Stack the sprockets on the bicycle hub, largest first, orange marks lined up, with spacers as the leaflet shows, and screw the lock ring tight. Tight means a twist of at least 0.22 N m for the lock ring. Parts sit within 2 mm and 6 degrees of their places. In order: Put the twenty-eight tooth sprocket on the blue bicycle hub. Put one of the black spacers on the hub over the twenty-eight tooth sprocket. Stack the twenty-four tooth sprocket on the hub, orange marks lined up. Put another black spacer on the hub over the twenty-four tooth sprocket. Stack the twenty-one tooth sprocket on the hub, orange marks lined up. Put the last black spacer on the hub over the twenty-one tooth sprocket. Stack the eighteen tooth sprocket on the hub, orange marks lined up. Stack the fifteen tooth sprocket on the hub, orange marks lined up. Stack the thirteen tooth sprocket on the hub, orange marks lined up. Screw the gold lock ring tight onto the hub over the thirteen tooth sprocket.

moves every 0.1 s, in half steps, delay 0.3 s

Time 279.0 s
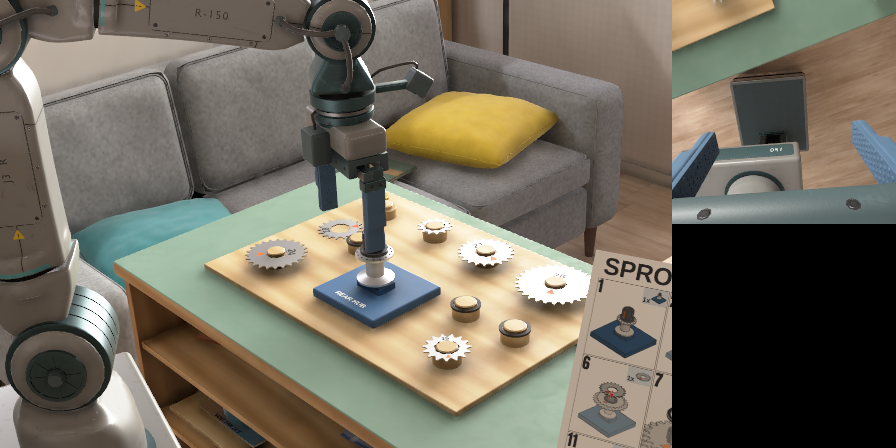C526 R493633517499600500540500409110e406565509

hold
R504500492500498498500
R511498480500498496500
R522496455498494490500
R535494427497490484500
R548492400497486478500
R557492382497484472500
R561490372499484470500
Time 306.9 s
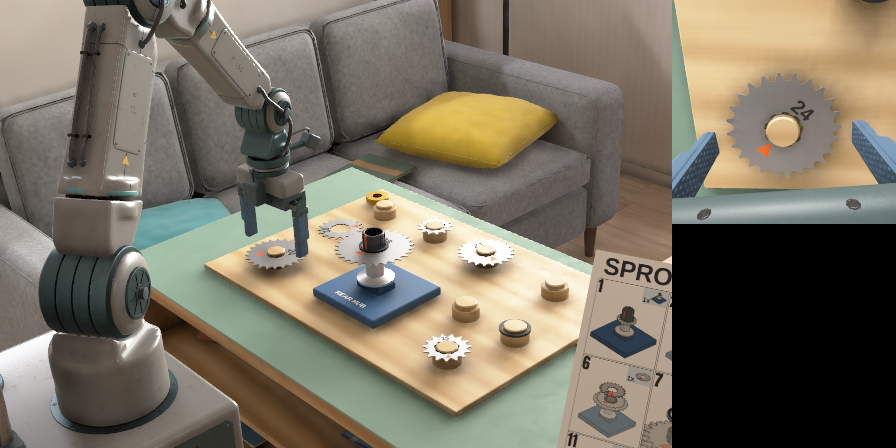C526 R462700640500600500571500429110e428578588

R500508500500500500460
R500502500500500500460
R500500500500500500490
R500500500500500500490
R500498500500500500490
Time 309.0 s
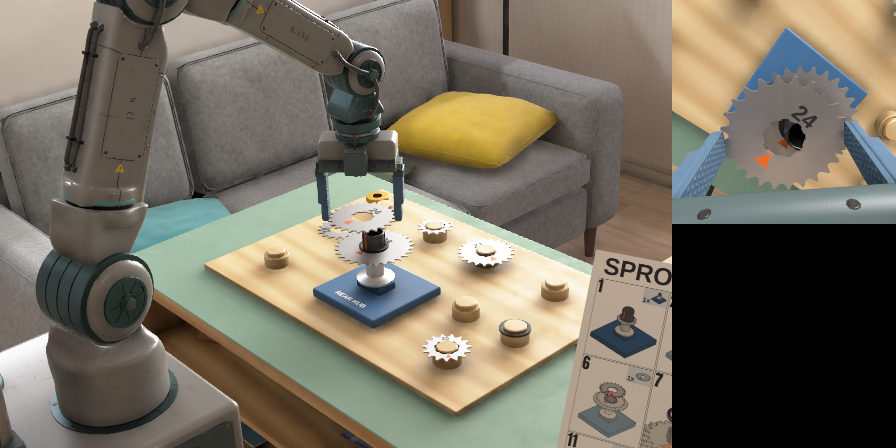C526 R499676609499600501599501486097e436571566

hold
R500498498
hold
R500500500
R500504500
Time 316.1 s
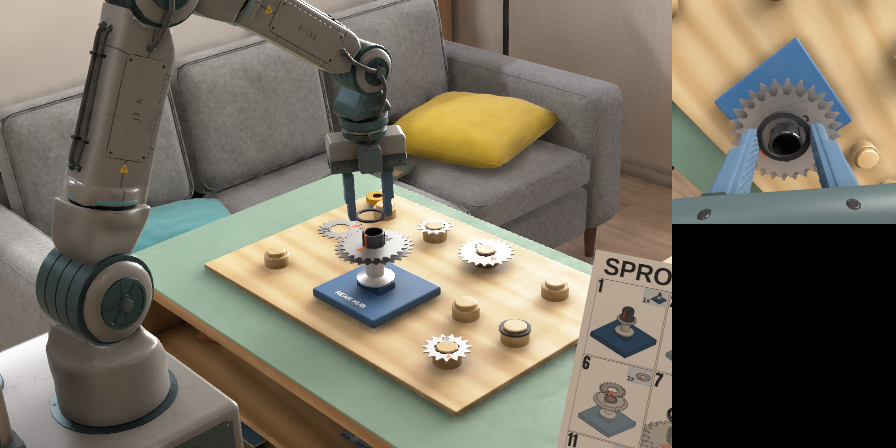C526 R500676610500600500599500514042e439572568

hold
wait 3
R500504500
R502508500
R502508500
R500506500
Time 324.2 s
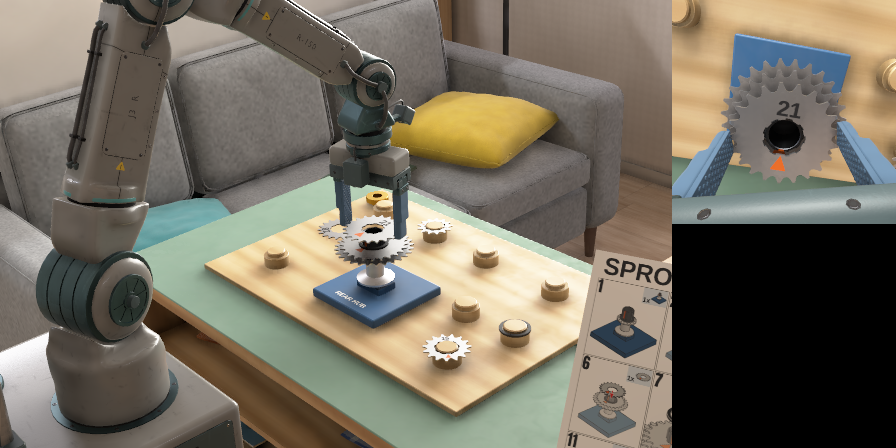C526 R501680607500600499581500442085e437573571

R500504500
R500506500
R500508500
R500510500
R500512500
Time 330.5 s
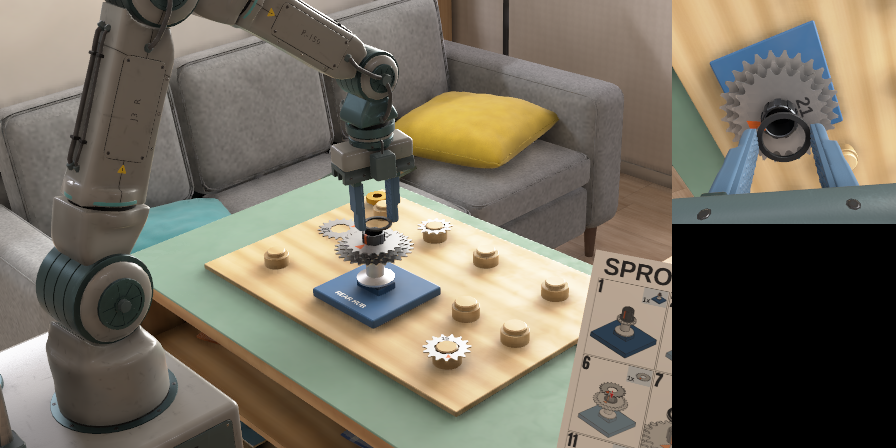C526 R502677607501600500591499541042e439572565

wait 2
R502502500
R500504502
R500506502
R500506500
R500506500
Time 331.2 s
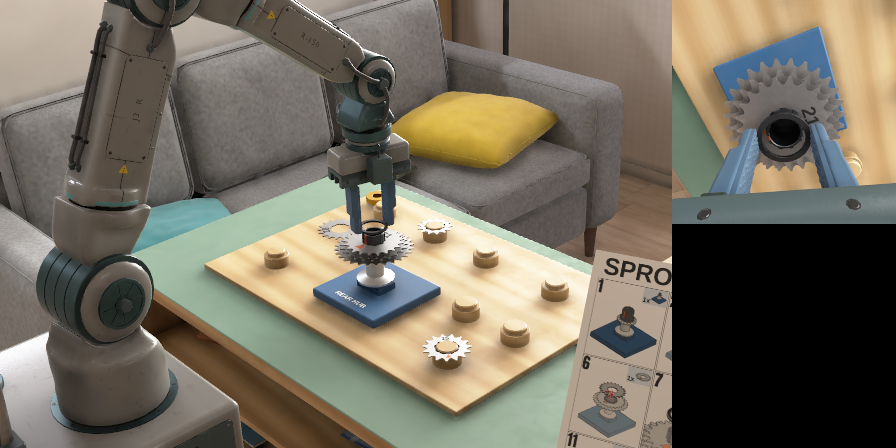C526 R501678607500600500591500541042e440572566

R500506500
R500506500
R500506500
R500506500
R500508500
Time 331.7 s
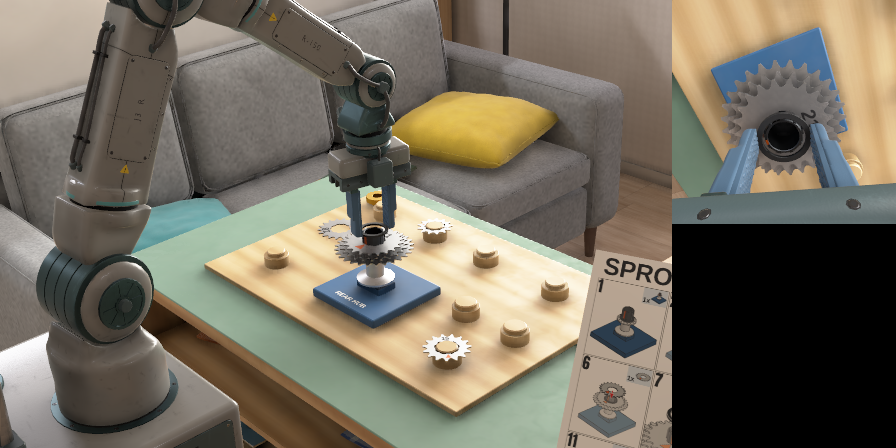C526 R501680608500600500591500541042e440572567

R500512500
R500512500
R500510500
R500508500
hold
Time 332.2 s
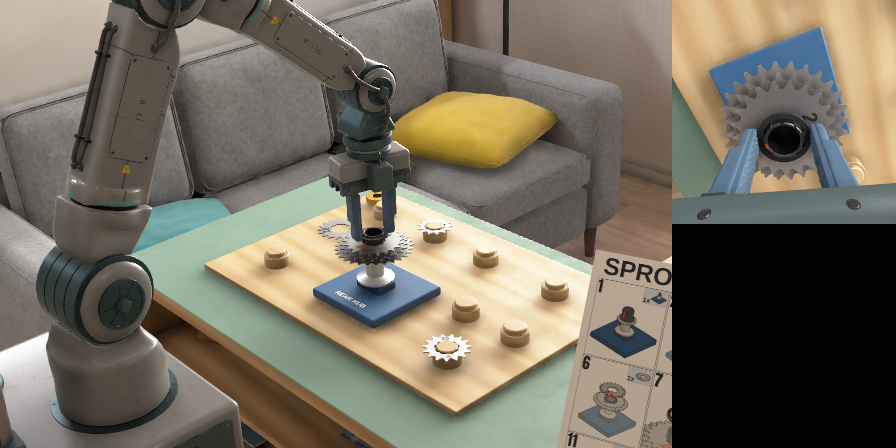C526 R501682608500600500591500541042e441573567

R500504500
hold
hold
hold
R500500500500500498513
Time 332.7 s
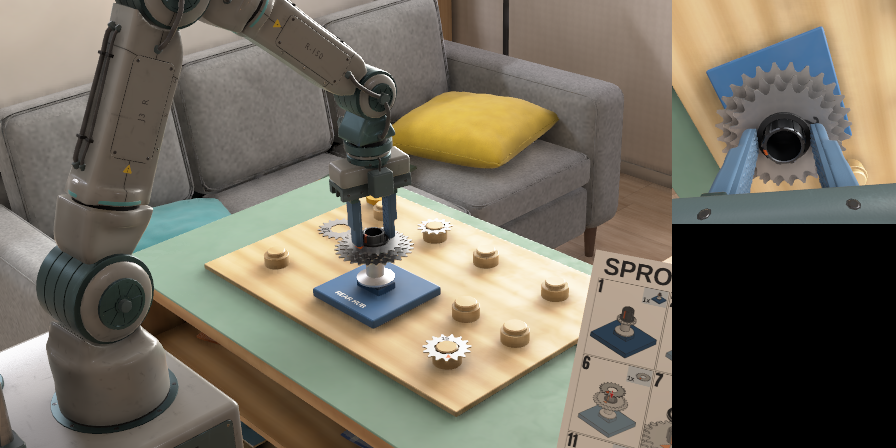C526 R501684608500600500591500541042e442573568

hold
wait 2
R500496504500498500500
R498486510
R493482532500492500500
R486484563500486500500
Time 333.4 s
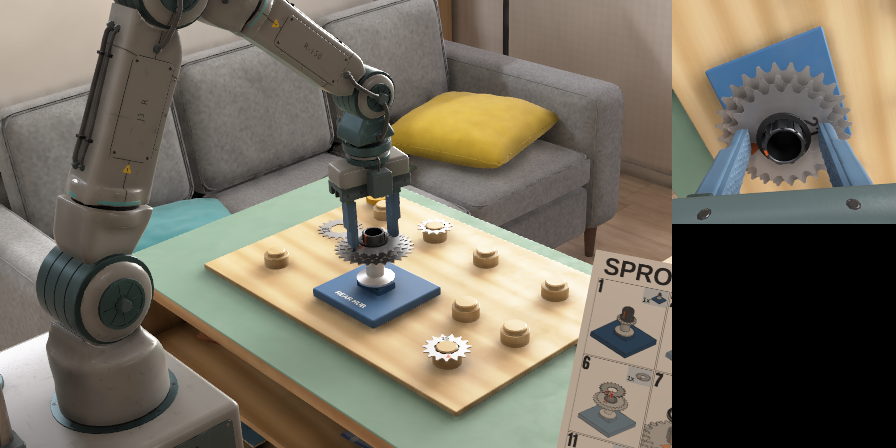C526 R501684608501600500591499541055e442573568

R480494595500480502510
R475506617500474500500
R473518627500468500513
R471526631500464500500
R473532629500464500510e519548577
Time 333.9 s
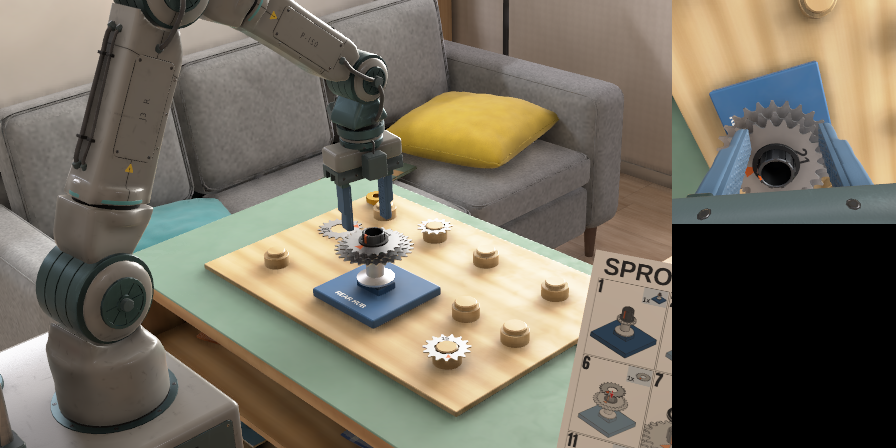C526 R499681619500600500587500549065e442574571

R473540627502466500500e517554581
R473544617502470500500
R478548599502474500500
R487544570502482500500
R492538540502490500500
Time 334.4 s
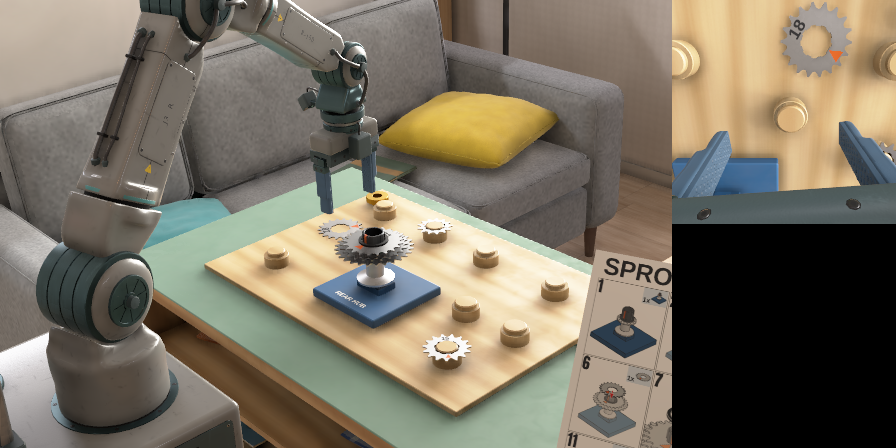C526 R492687651500600500569500572088e447585590

R497524518
R500510504500498500500
R500502500
hold
hold
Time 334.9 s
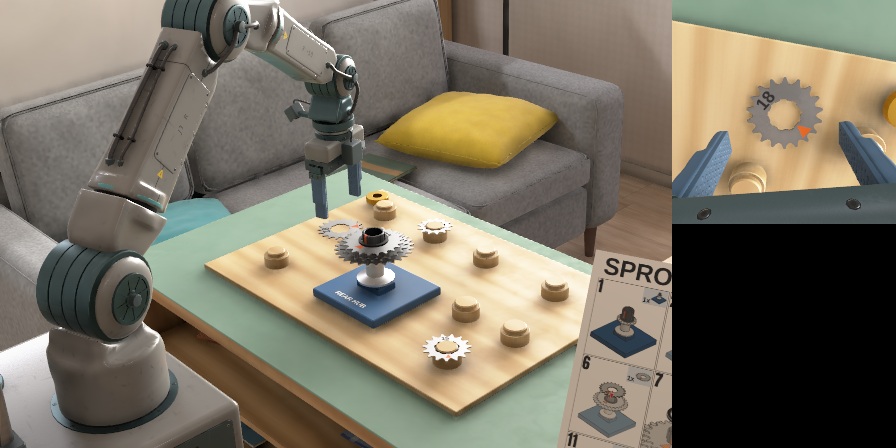C526 R488697667500600500558500581088e450595601

R500506500
R500516500
R500532500500502500500
R500542500
R500538500
R500526500
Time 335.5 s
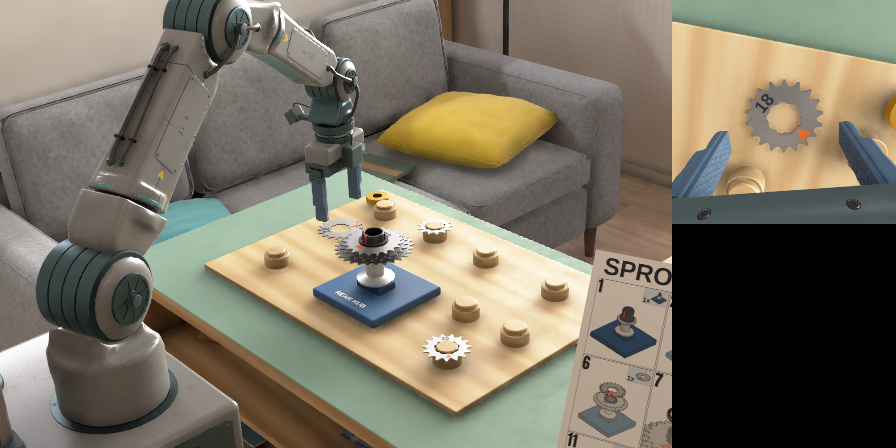C526 R488699667500600500558500582088e450596602

R500512500
hold
hold
hold
R500500500500502500500
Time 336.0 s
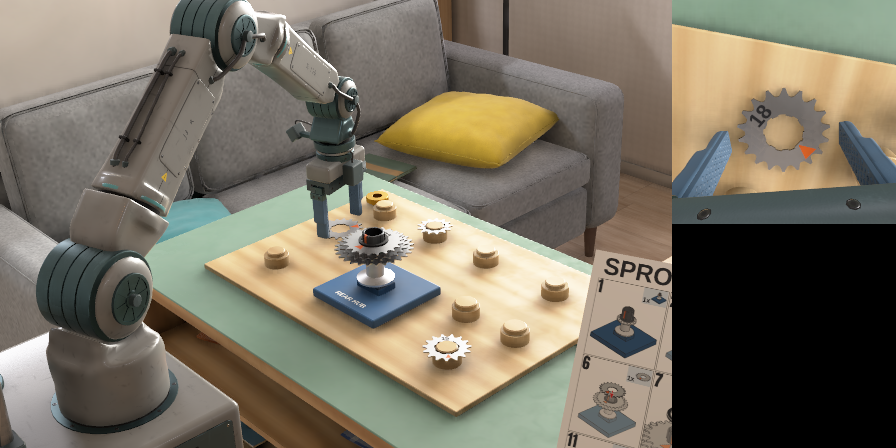C526 R488707667500600500558500581088e452599604

R500504500
hold
R500506498
hold
R500504500
hold
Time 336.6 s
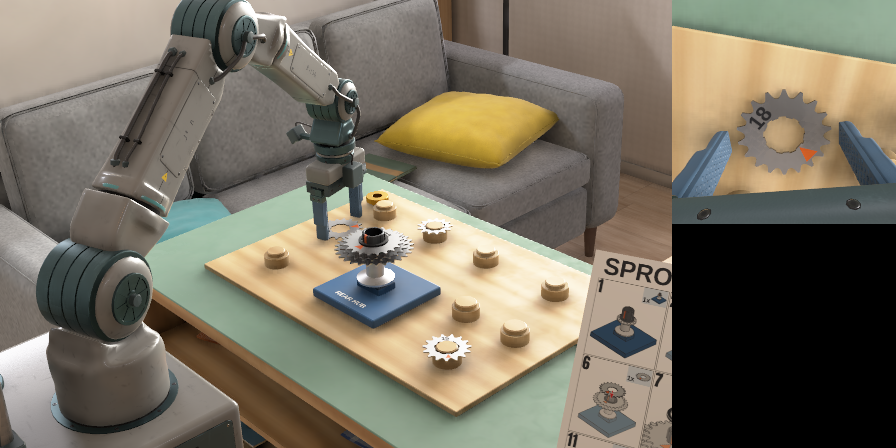C526 R488707667500600500559500581088e452599604

R500504500
hold
R500504500
R500500500
hold
hold
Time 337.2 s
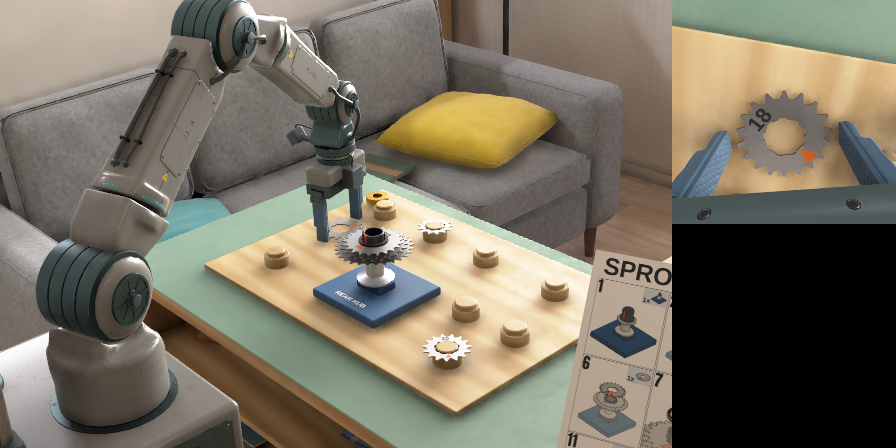C526 R488708667500600500559500581088e452600605

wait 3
R502500500502500500500
R502502498502500500460
R502502498502500500460
R502504500500498500460
R500504500500498500490
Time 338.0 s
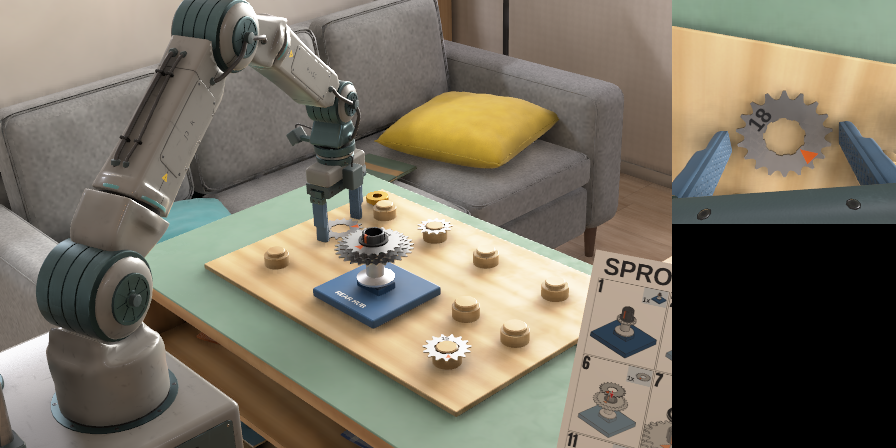C526 R488708667500600500559500581088e452600605

R500504500500500500460
R500504500500500500460
R500504500498500500460
R498502500498500500475
hold
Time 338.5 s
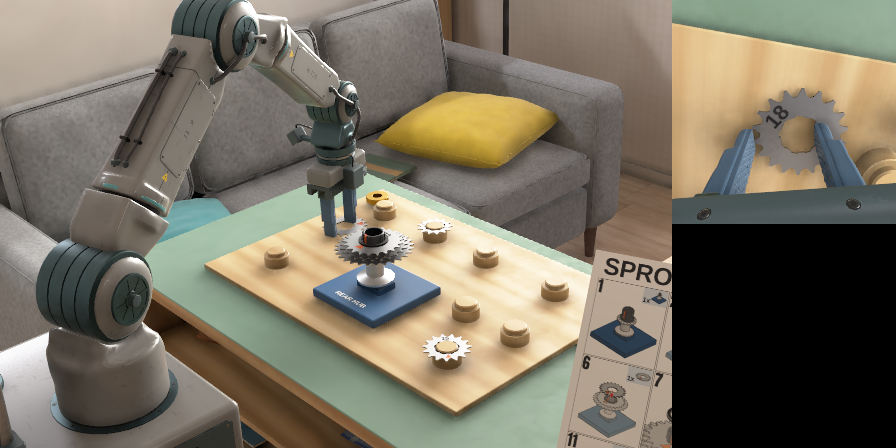C526 R488708667500600501559499581048e452599604

hold
R500502500
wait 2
R500496500
R500490500
R500488500
hold
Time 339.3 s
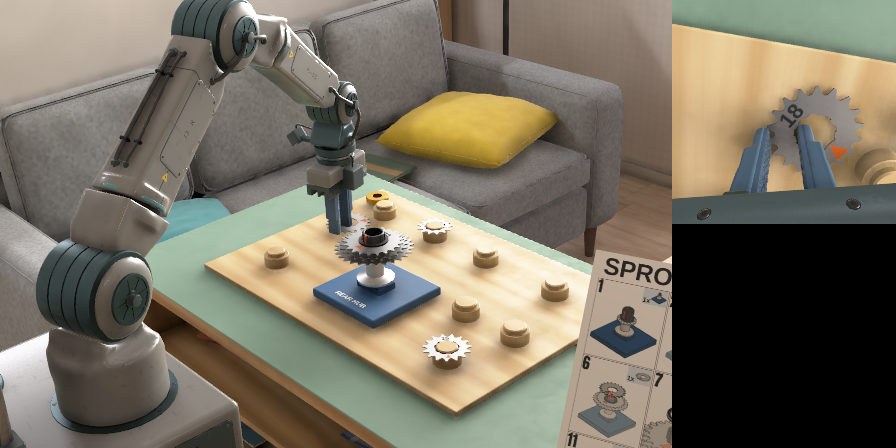C526 R488708667500600500559499581022e452600604

hold
hold
R500502500
R500506500
R500508500
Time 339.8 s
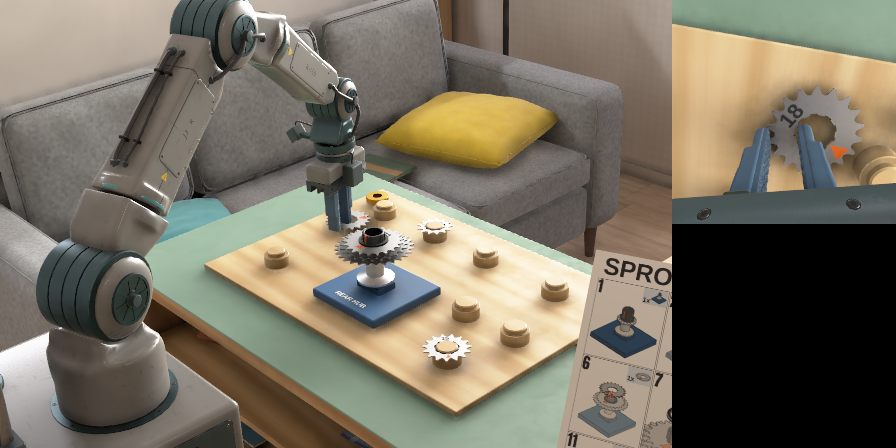C526 R488707667500600500559500581022e451599604

R500506500500500502511
hold
hold
hold
R500498500
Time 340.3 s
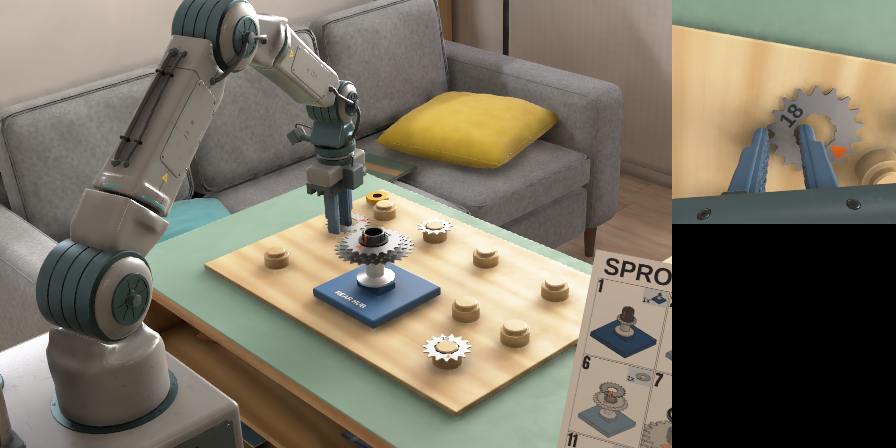C526 R488708667500600500559500581033e452600604

R500492500
R502482502500500500540
R508476512500498500540
R513476521500498500540
R517486527500498500520
R515492523
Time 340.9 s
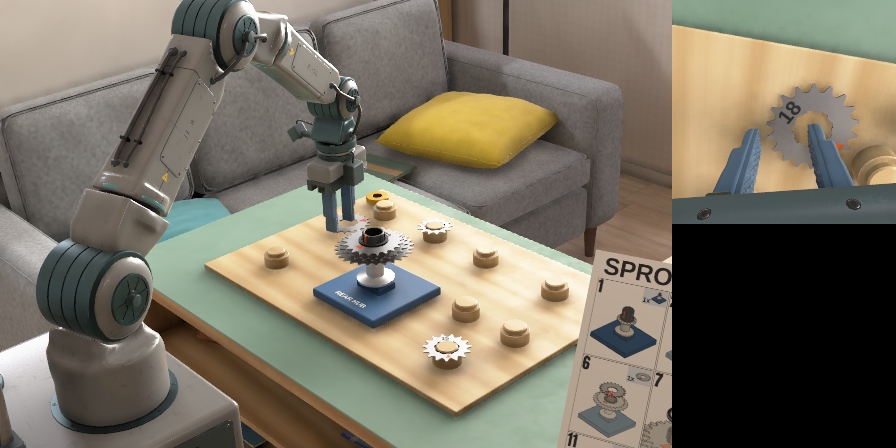C526 R489706668500600500559500581053e452599604

R509498514
hold
hold
hold
R500508500498500500500
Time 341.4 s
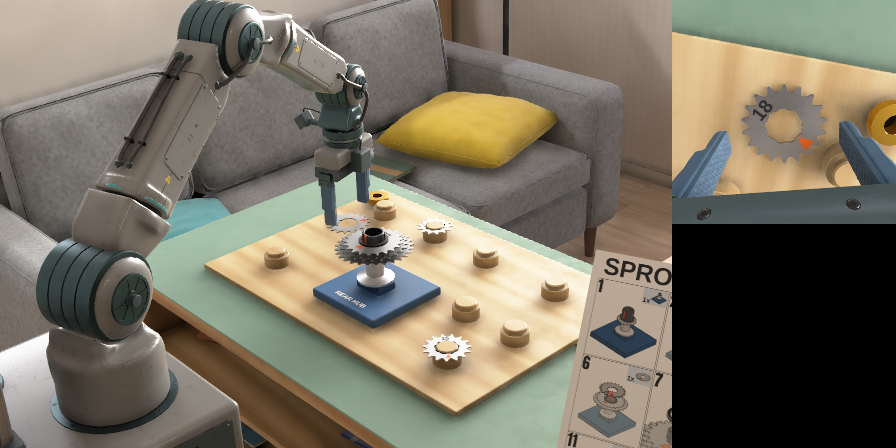C526 R492703673499600500558500582089e453602606

R500518500
R500522500
R500520498
R500516498
R500514500
R500510500
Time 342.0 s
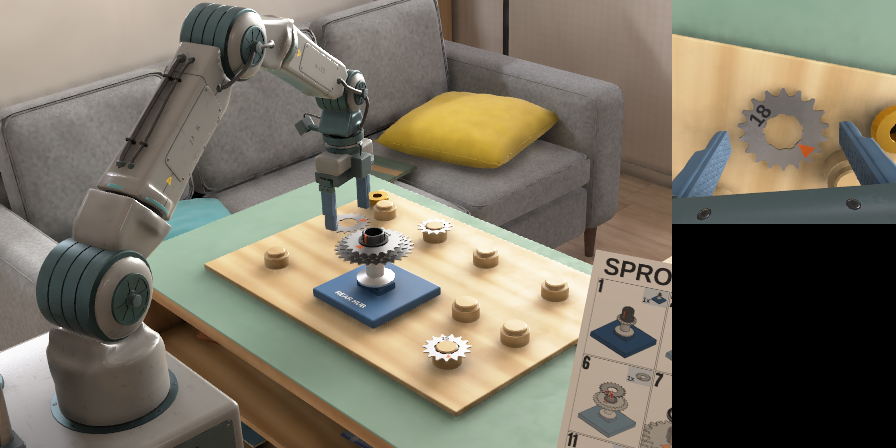C526 R492706673500600499558501582089e454604607

R500506500
hold
hold
R500508500
R500510500
R498510500500500500460
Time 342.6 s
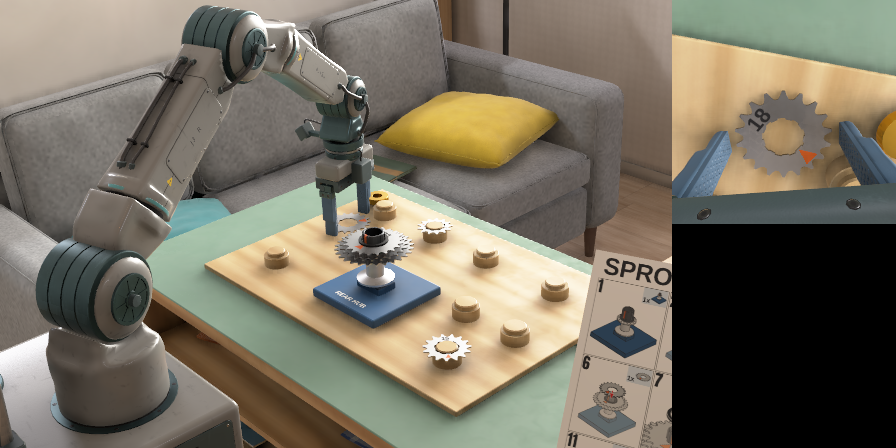C526 R492708673500600499558501582089e454605608

R498510498500500500460
R498510498500500502460
R500510498502500502490
R500510498500500500490
R500510498500500500490
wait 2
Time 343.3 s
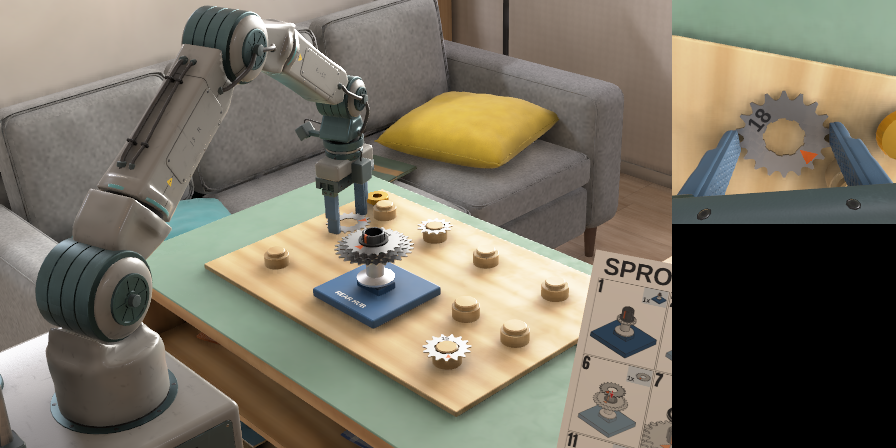C526 R492708673500600500558501582073e454605608

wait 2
R500504500
R500496500
R500486500
R500474498500502500500
R502460488500514500500
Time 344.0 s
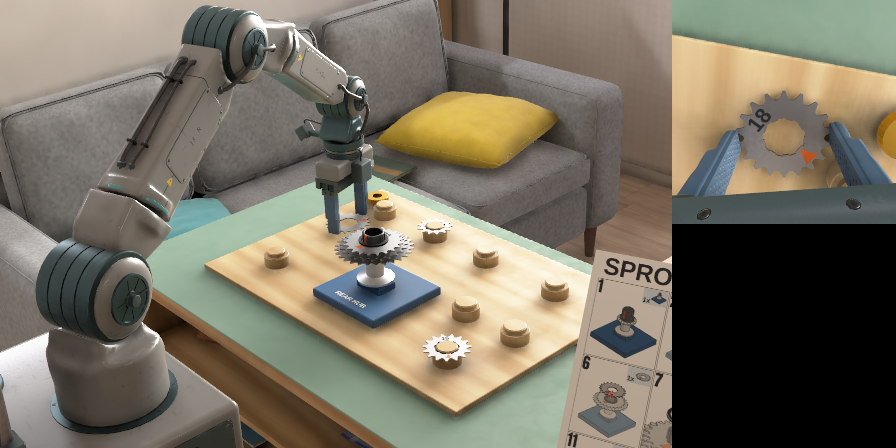C526 R492708673500600499558501582073e454605608

R503450476500532500500
R506442454500554500500
R509442434500572502500
R511448424500584502500
R513452424498588502500
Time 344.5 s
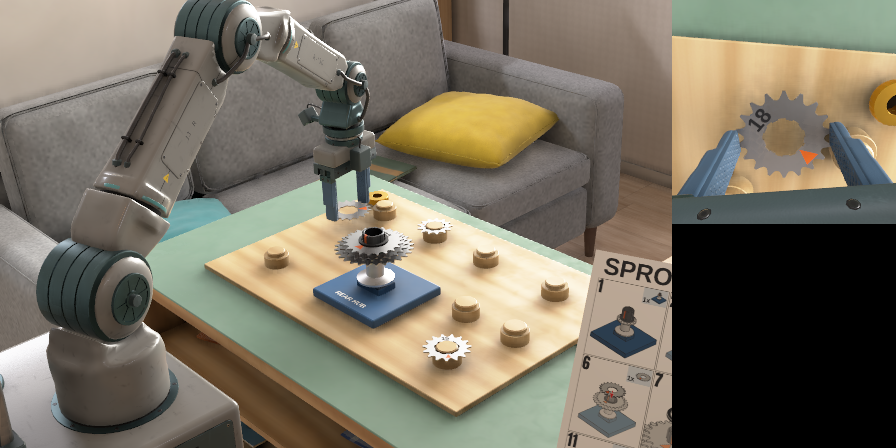C526 R492700670500600500569500572073e453600604

R511458426498590500500e463458467
R511460428498592500500
R509464428500592500500
R511466428500592502500
R511468426500592502500
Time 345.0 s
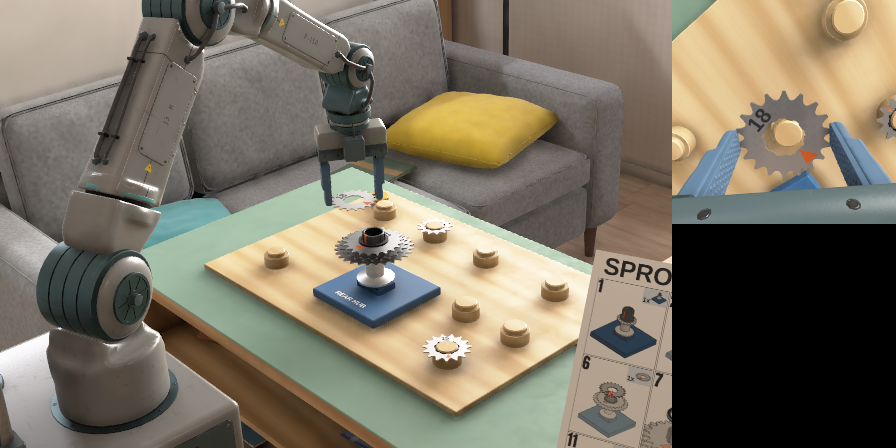C526 R495687651499600500600501506073e445587594

R511470426500592500500
R511472424500592500500
R511472422498592500500
R513474416498592502500
R513480414500588500500
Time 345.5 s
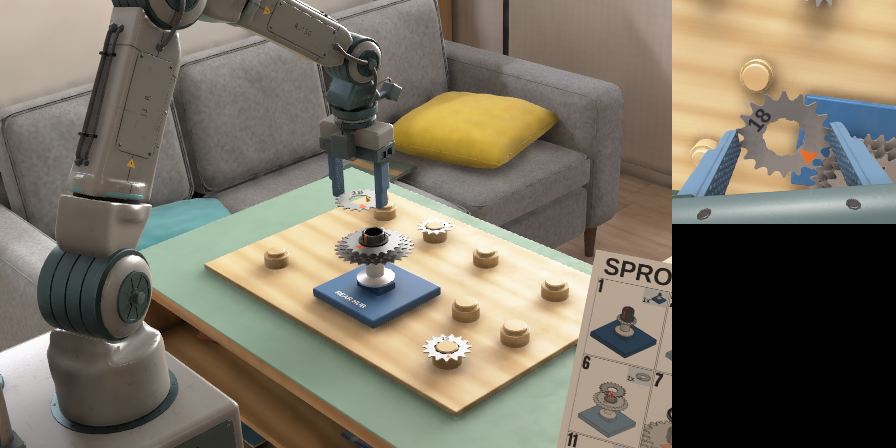C526 R497679633500600501574501432073e438579585

R513494414500578500500
R511506424500566500500
R506516450500546500500e494498496
R503520474500528500500
R500516492498512500500
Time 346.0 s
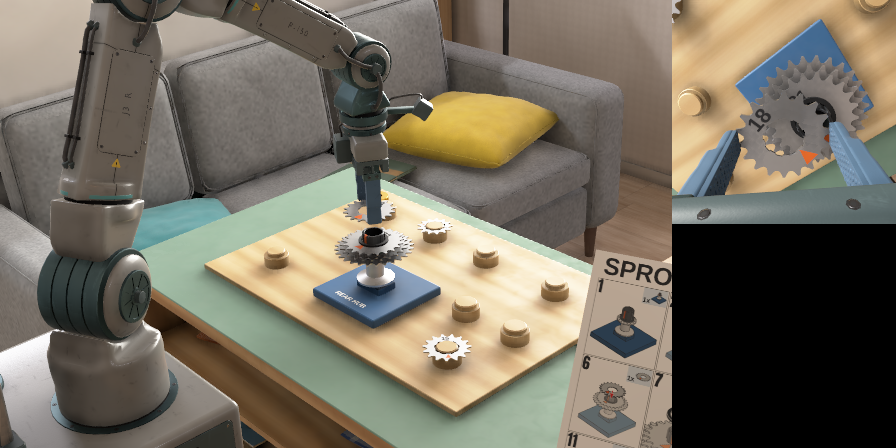C526 R500675612500600501508501400073e433574575

hold
hold
hold
R500500500
R500504500
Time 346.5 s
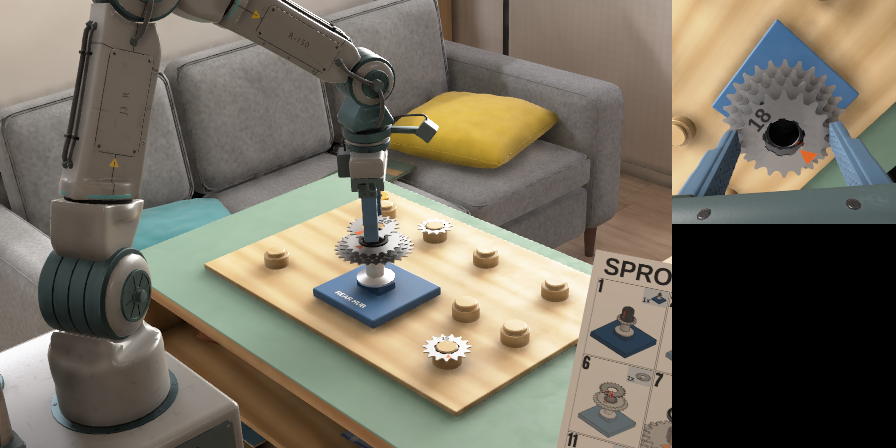C526 R501678607500600500490500400073e433574576

R500506500
R500506500
R500506500
R500504500
R500504500
R502504500
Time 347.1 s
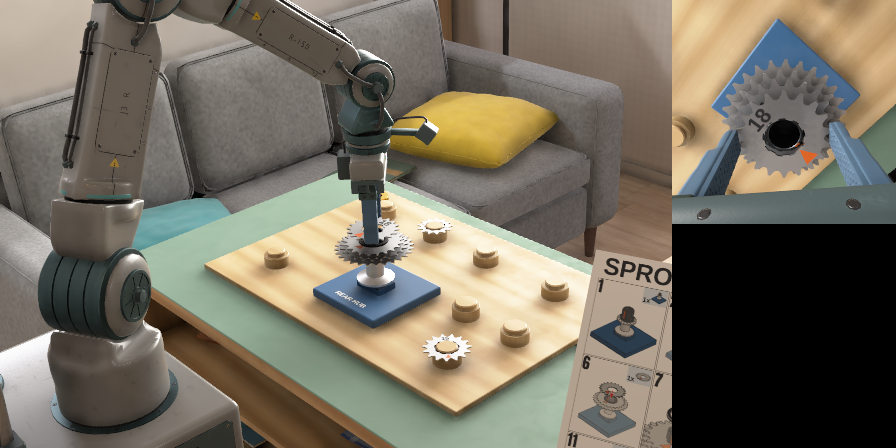C526 R501679607500600500490500400073e433574576

R500506500
R500504500
R500506500
R500508500
R500510500
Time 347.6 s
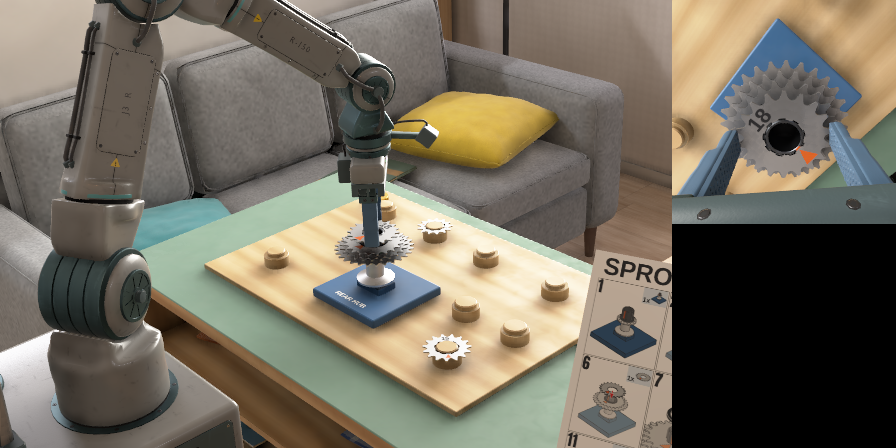C526 R501681608500600500490500400073e434574577

R500508500
R500506500
R500504500
R500504500
hold
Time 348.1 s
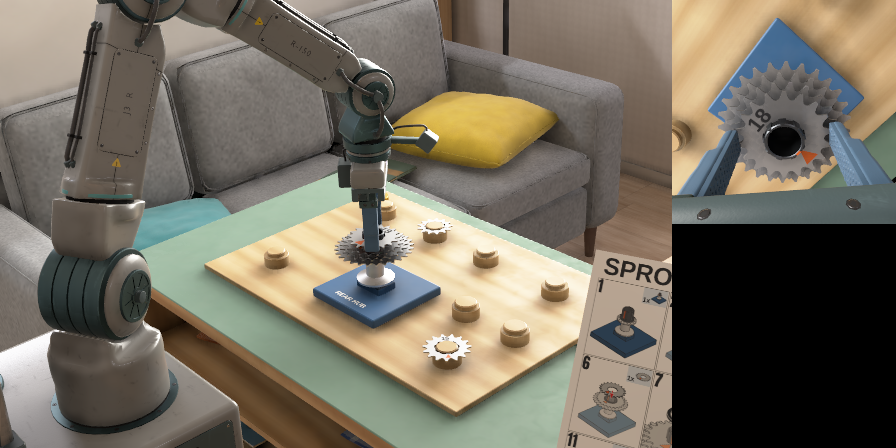C526 R501682608500600500490500400073e434575578

hold
R500502500500500500513
hold
hold
hold
R500496500
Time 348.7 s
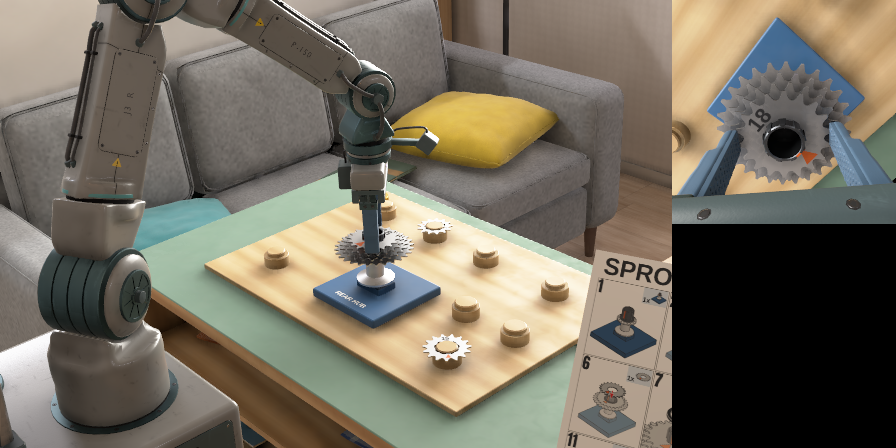C526 R501683608500600500490500400078e434575578

R500486498
R504476492500498500500
R513464472500494500500
R526460447500488500497
R539476417500484500500
R550502396500480500496
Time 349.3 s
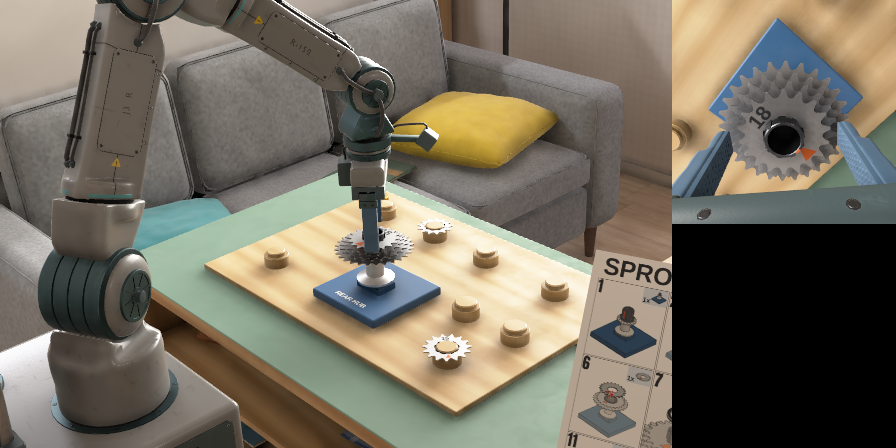C526 R501681607500600500491500400086e434574577

R554530388500478500500
R552544388498476500500
R548558392498476500500
R548564398498478500500
R541566414500482500500
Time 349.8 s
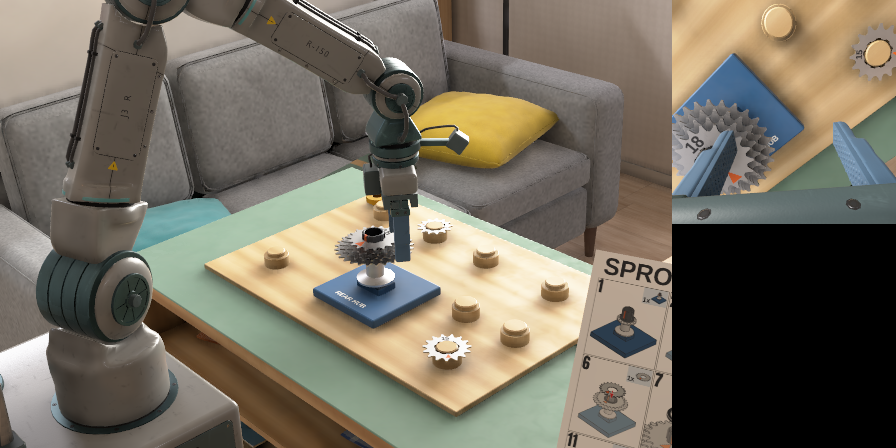C526 R511678587500600501505501400079e438573569

R533562435500486500497
R518548461500490498500
R509534480
R502516494
R500506498
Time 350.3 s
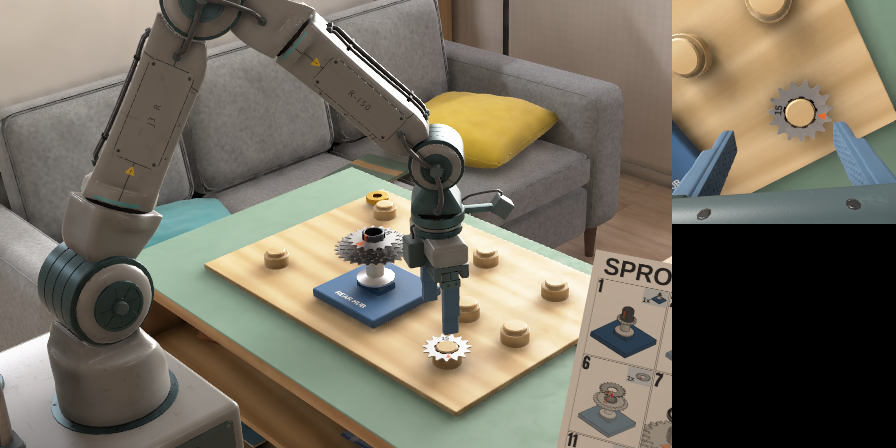C526 R522694564499600501522501403076e455579568

hold
hold
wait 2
R500510500
R500520500
R500526500500498502500
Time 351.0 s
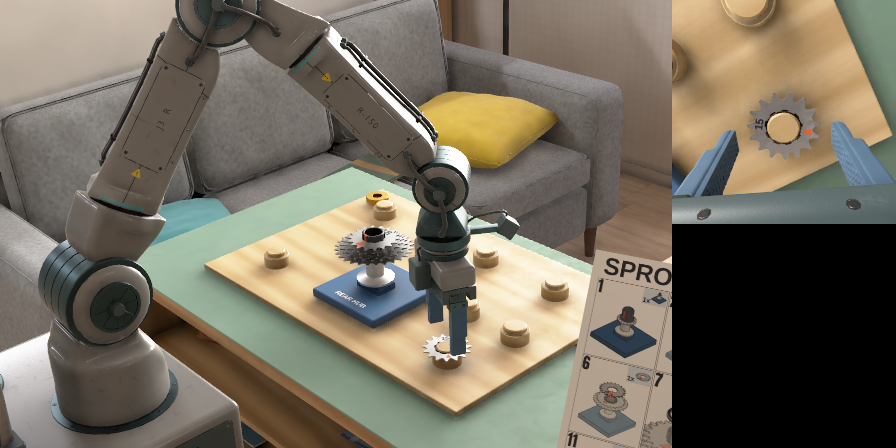C526 R523698561500600500524500403076e458580568

R500522500500498502494
R500514500
R500508500500500500460
R500502500500500500460
R500502500500500500490
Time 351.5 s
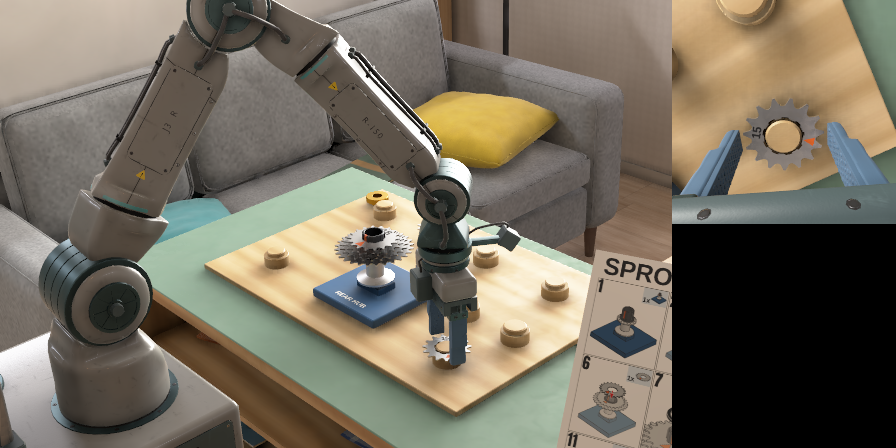C526 R523703561499600500525501403070e461582568

R500502500498500500490
R500500500498500498490
R500490500
R498476504500504500500
R493452516500512500500
R485436533500524500500e450476510
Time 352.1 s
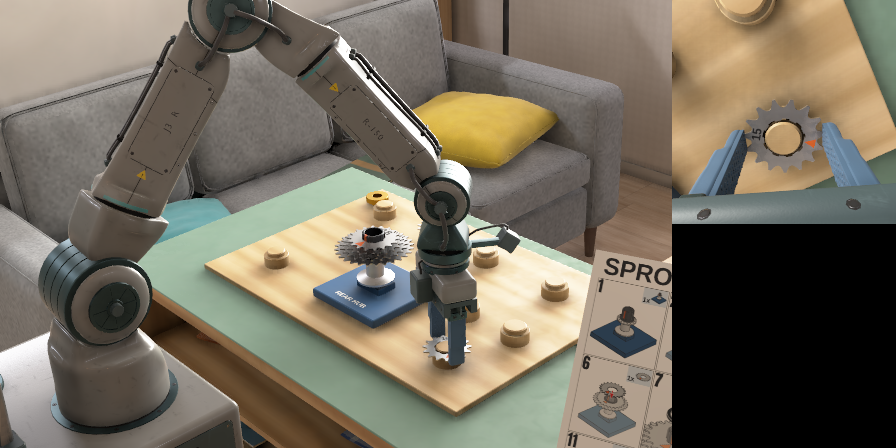C526 R523703561500600500525500403062e461583569

R472424561500538500500e433472517
R459424584500548500500e425472519
R452432600502556500500
R450442606502560500500
R448452610502562502500
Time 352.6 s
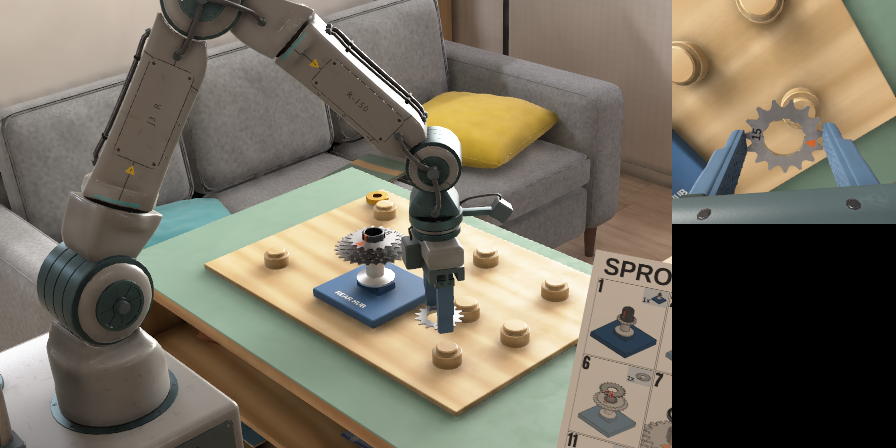C526 R520691567500600500510500400062e451578570

R448460612500560502500
R450474604500550500500
R459490588500540500500
R472508561502526500500
R485518533502516500500
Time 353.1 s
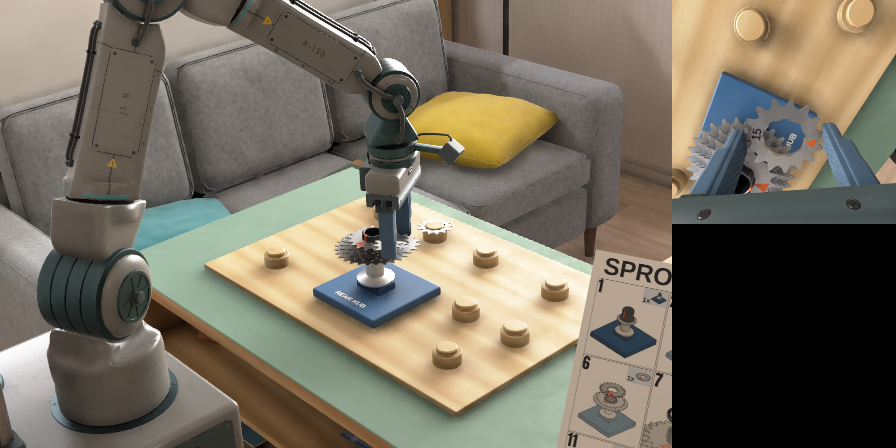C526 R507677594500600500461500408062e435573574

R494514512
R498506502
hold
hold
hold
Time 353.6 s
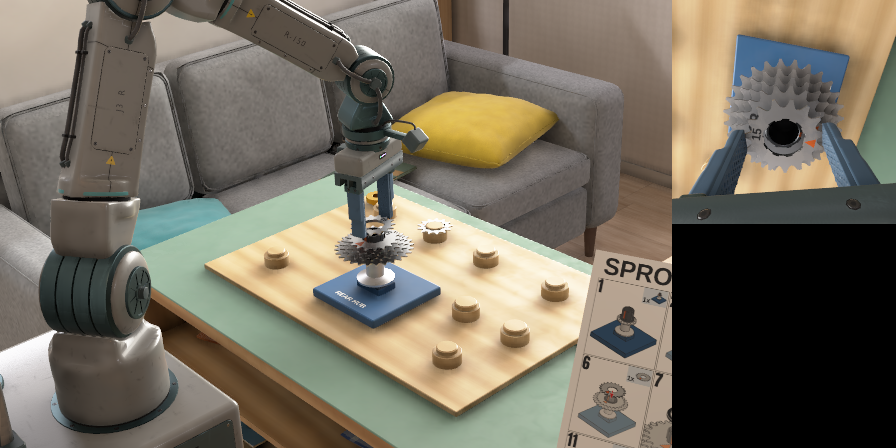C526 R501678608500600500442500419062e431574579

R500500500
R502504500
R502508500502498500500
R502508500
R500504500
R498504500
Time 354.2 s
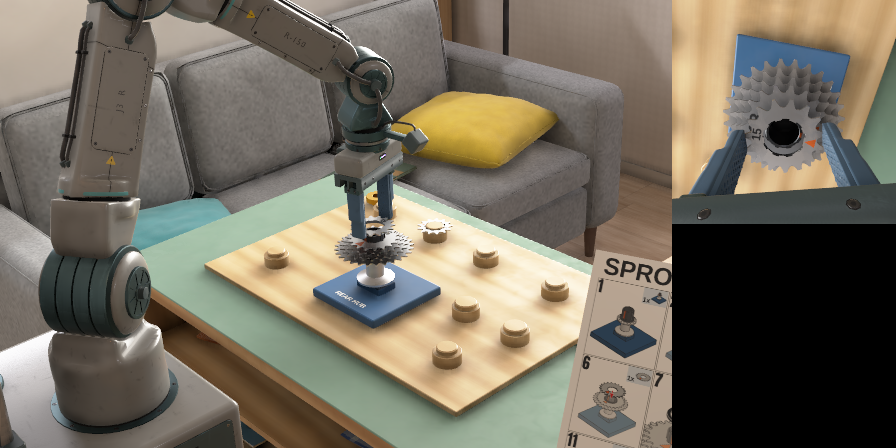C526 R501678607500600500442500419062e431574579

R498504500
R500504500
R500506500
R500510500
R500510500
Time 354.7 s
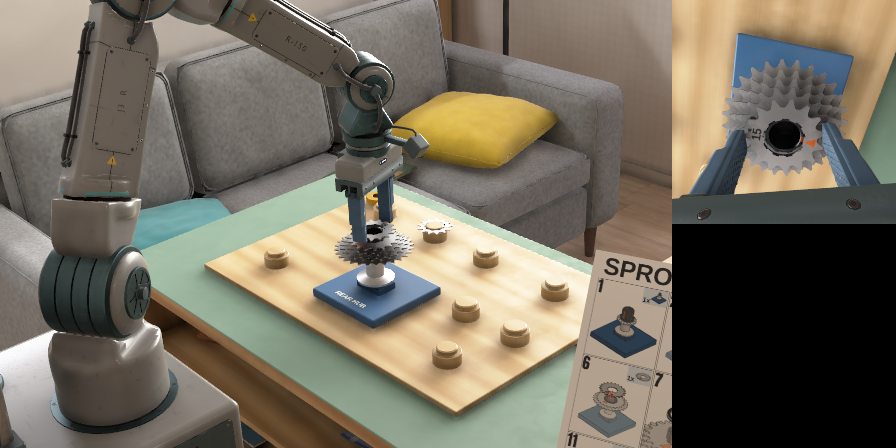C526 R501680608500600501443501418062e431575580

R500508500
hold
hold
hold
R500502500500500500513
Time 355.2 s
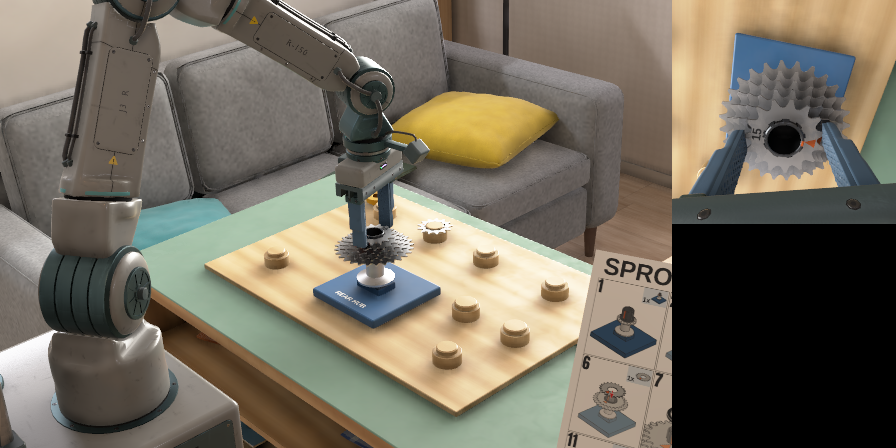C526 R501682608500600501443501418062e432575581

hold
hold
hold
R502492500
R504482504500498500500
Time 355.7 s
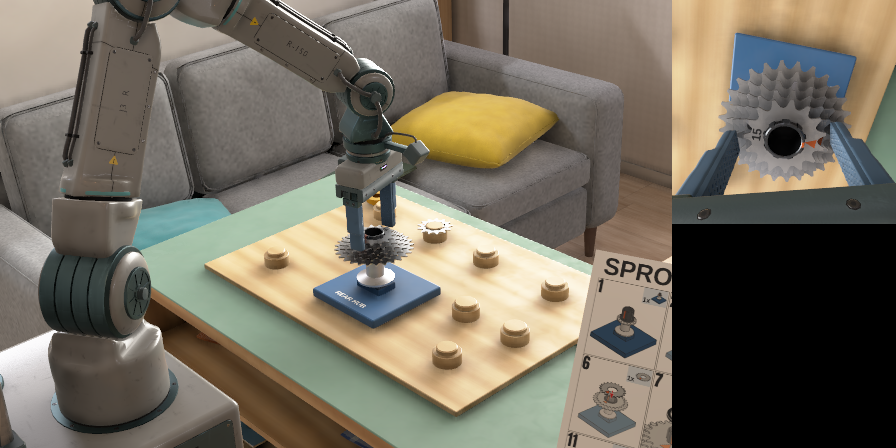C526 R501682608500600501443501418075e432575581

R511474520500494500500
R526470545500490500500
R543480574498484500500
R556498596498478500500e539550572
R562518608500474500496e551564580
R564532611500470500500e559574576
